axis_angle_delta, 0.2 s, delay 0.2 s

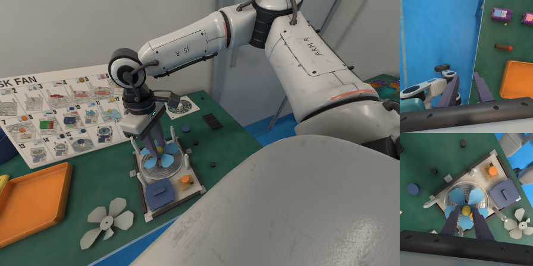R 427 -133 84, 0 0 -100, -53 85 0, 35. L 316 327 135, 0 0 -100, 100 1 0, 40. Base. Head -42 46. Camera 130 -54 444, 52 -46 -72, -67 -74 0

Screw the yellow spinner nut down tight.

right position: 0.0 0.0 0.0; rotation: 0.01 0.00 1.00 51.0
left position: 0.0 0.0 0.0
base: 0.0 0.0 0.0
head: 0.1 0.0
